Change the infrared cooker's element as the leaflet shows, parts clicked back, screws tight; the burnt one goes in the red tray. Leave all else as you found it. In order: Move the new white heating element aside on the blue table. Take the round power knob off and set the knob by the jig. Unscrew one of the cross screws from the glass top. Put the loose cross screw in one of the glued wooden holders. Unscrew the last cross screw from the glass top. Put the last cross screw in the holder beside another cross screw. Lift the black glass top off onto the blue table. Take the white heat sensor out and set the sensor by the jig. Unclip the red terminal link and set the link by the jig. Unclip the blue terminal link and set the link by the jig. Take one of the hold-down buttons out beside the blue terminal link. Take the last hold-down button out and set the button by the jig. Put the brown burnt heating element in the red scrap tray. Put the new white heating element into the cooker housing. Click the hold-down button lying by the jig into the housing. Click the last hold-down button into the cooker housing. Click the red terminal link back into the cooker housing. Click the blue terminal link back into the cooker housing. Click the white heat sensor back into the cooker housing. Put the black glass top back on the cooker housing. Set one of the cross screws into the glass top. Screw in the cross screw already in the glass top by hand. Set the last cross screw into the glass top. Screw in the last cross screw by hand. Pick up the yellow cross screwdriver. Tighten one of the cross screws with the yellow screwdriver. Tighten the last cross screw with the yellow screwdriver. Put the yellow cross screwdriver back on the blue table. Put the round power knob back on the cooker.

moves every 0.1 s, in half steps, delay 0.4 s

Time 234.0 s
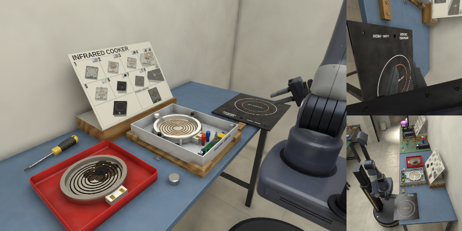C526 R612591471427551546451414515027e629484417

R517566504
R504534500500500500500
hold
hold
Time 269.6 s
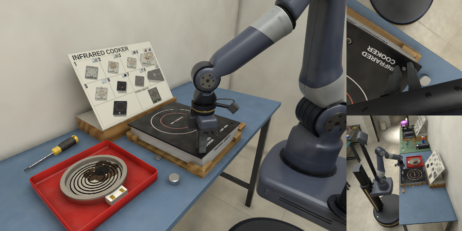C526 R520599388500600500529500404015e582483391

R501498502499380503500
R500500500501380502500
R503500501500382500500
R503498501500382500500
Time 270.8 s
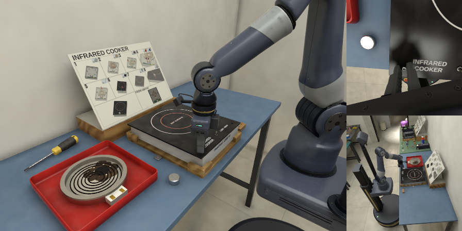C526 R520599388500600500523499597009e582483391

R501500502500550500500
R501500502501600502500
R501500502501618502500
R501500502500618500500
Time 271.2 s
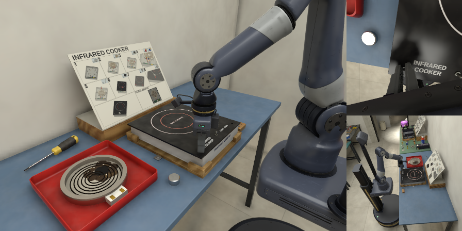C526 R520599388501600500518500598008e581483391

R501500502500616500500
R501500502500618500500
R501500502502618499500
R501500502502618499500
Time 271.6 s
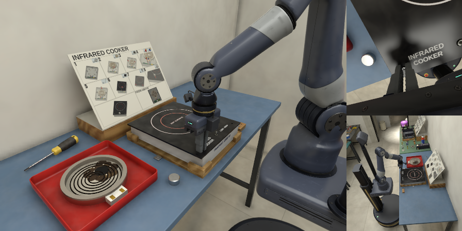C526 R520599388500600500578500563008e582483391

R501500502500618500500
R501500502500620500500
R501498502500620500500
R501498502500618500500
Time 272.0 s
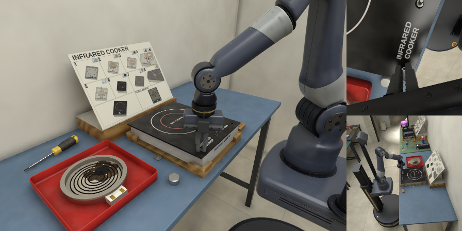C526 R520599388500600500598500479008e582483391

R501498502500618500500
R501498502500618500500
R501498502502618499500
R501498502502618499500
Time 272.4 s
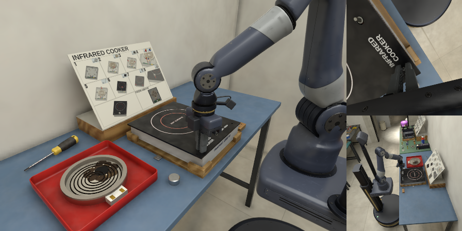C526 R520599388500600500544500410008e582483391

R501498502500618500500
R501498502500620500500
R501498502500618500500
R501498502500618500500
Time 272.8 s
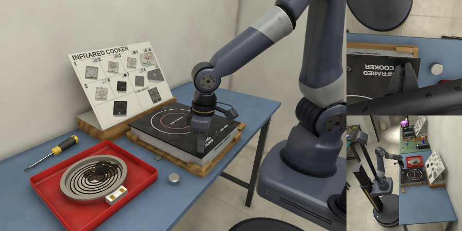C526 R520599388500600500458500409008e582483391

R501498502502618499500
R501498502502618499500
R501498502500618500500
R501498502500620500500
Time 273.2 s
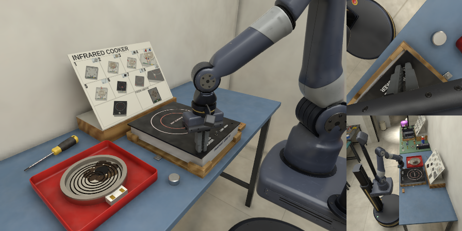C526 R520599388500600500403500477008e582483391

R501498502502620499500
R501498502502610499510
R501498502500568500507
R501498502501526502500
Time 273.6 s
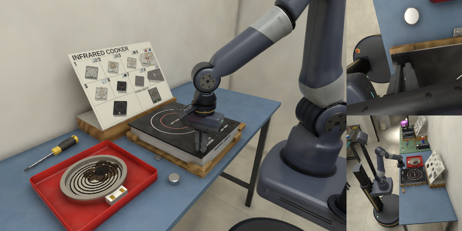C526 R520599388500600499421500561008e581483391

hold
R502500499500490500500
R503498501500450500500
R503496501500408500500
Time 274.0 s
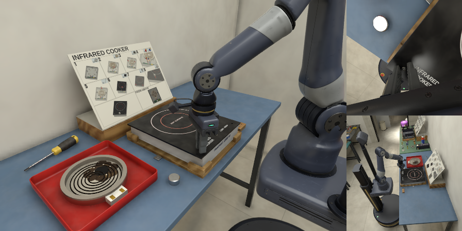C526 R520599388500600499473500596015e582483391

R503498501500386500500
R500500500500382500500
R503500501498382501500
R503498501498382501500
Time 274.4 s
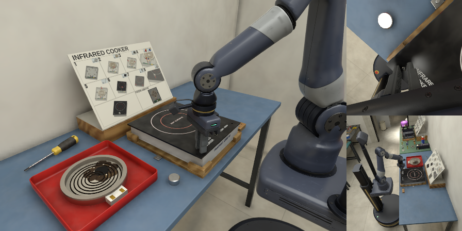C526 R520599388500600500451500587015e582483391

R501498502500384500500
R500498500500384500500
R503500501500384500500
R503500501498384501500
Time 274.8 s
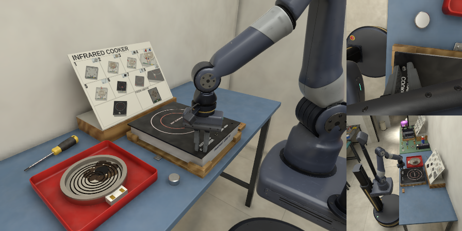C526 R520599388500600500401500516015e582483391

R501498502498384501500
R501498502500384500500
R503500501500382500500
R502502499500390500485
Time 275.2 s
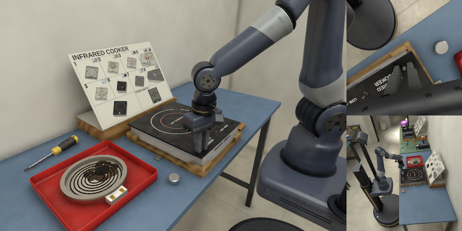C526 R520599388500600500425500434015e582483391

R501502502500432500500
R501500502
hold
R501500502500508500500
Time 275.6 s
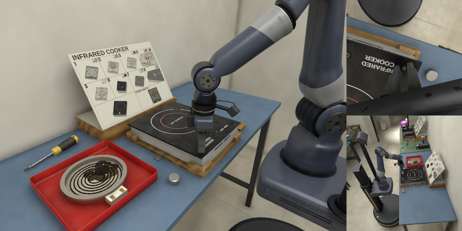C526 R520599388500600500503500400015e582483391

R501500502500550500500
R501500502500594500500
R501500502500612500500
R501500502500618500500
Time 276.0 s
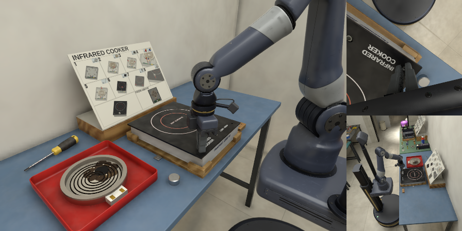C526 R520599388500600500522500402007e581483391

R501500502502616499500
R501500502502616499500
R501500502502618499500
R501500502500616500500
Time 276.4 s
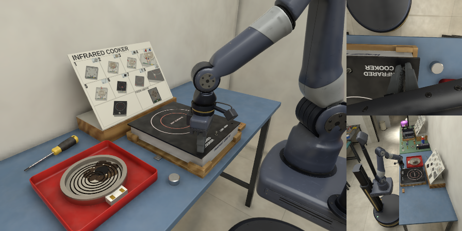C526 R520599388500600500455500411007e581483391

R501500502501616502500
R501500502503616501500
R501500502502616499500
R501500502500616500500
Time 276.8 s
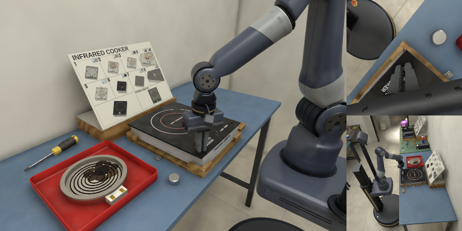C526 R520599388501600500402500479007e581483391

R501500502500616500500
R501500502500608500500
R501498502500568500500
R501498502500526500500
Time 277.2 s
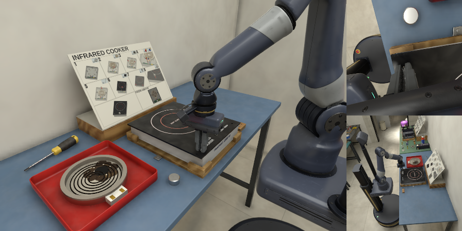C526 R520599388500600500421500562007e582483391

hold
hold
R501498502500500500510
R501498502500500500509
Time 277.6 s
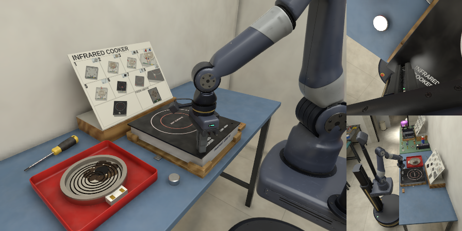C526 R520599388500600499473501596007e582483391

hold
hold
R503496503500496500500
R511472513500476500500
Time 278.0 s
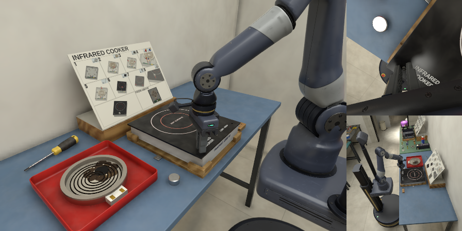C526 R520599388500600499474501596016e582483391

R524452527501456502500
R542462552501446502500
R557488572500444500500
R563498583500444500500
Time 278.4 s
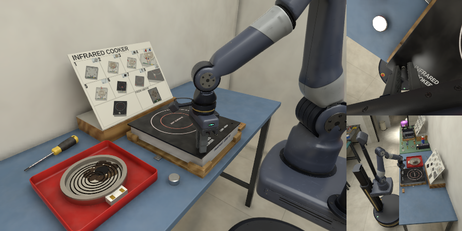C526 R521598389500600500470501596016e582482391

R563500583500446500500
R563500583500446500500
R565500582502444499500
R565500582502444499500
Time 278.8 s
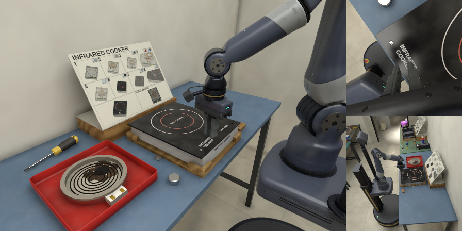C526 R530592401500600500435500576016e594480393

R563500583502444499500
R563500583500446500500
R563500583500446500500
R564500584502444499500
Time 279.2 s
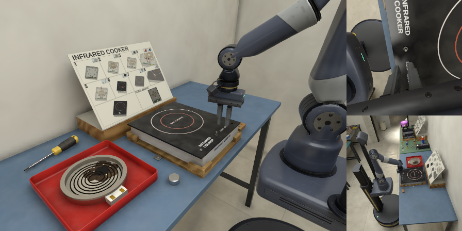C526 R544592419500600500410500543016e603479394

R560502581502444499500
R551516570502446499500
R542536557502446499500
R524564533502444499500
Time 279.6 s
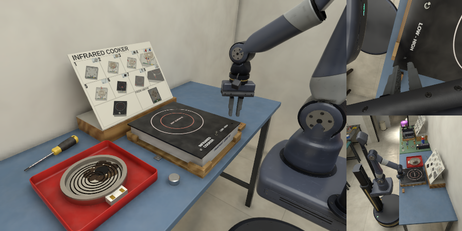C526 R558592436499600499400500503016e606478394

R510582515502448499500
R503556503502468499500
R502518499
hold
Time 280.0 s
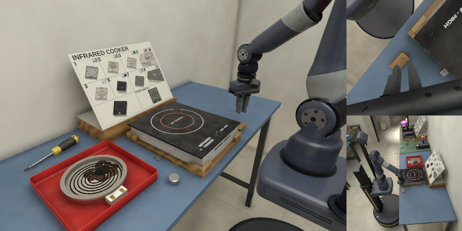C526 R569598450500600499408499462016e603479400

R500500500
R500502500
R501514502
R501526502
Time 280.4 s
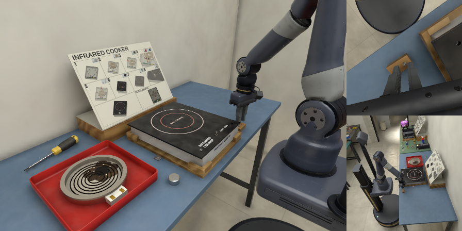C526 R569607451500600500417500444016e597481409

R501526502
R501520502
R502514499
R502510499
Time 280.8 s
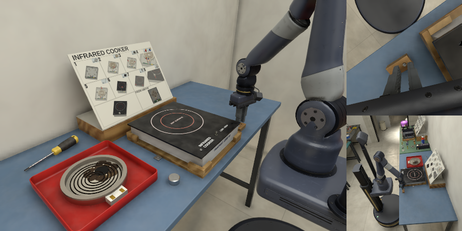C526 R569609451500600500417500445016e597481410

hold
hold
R500500500500500500484
hold
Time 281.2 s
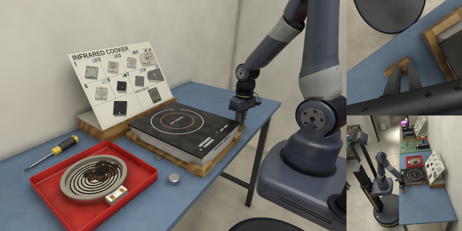C526 R570614451500600500417500445016e594483415

hold
hold
hold
hold
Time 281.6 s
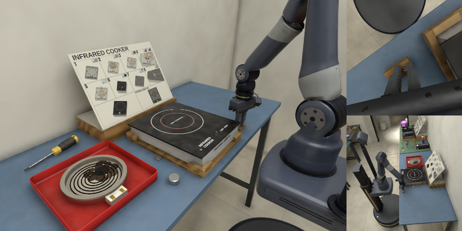C526 R569614451500600500417500445009e593483415

R500486500
R500470500501492502500
R500458500501454502500
R502452499500414500500
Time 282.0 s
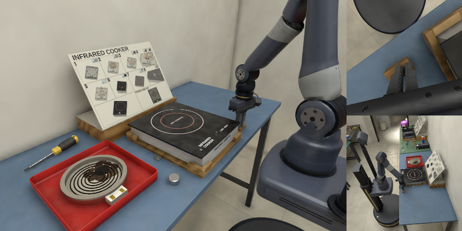C526 R569614451500600500417500445008e593483415

R502450499500396500500
R500450500500394500500
R499454498500394500500
R495458493500394500500
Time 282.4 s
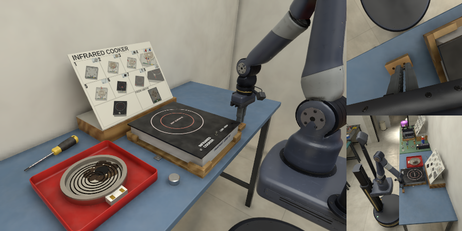C526 R569607451500600500432500426008e597481410

R490464487500392500500
R486472480500392500500
R483484474500394500500
R479490468498394501500
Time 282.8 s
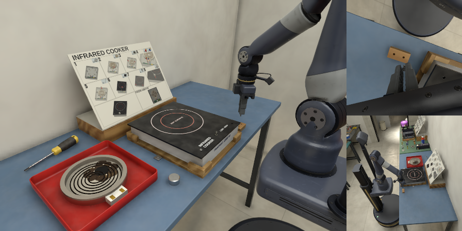C526 R569597450500600500506500400008e603479401

R474494463498392501500
R471498460498392501500
R470500458501392502500
R471502460499394503500
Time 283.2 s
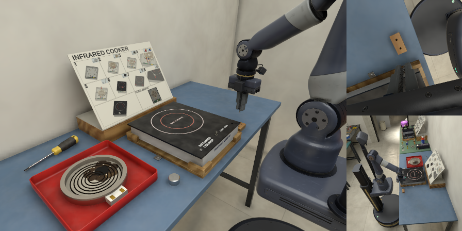C526 R566591446500600500577500436008e606478396

R475506465498394501500
R480510471498400501500
R489508483498438501500
R498504494501478502500
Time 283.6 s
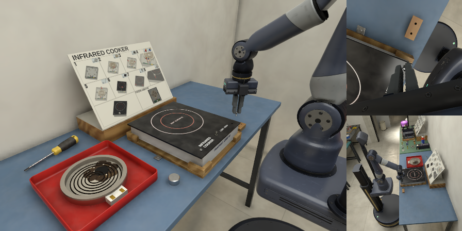C526 R559591437500600501599500512008e607478393

hold
hold
hold
R501502502
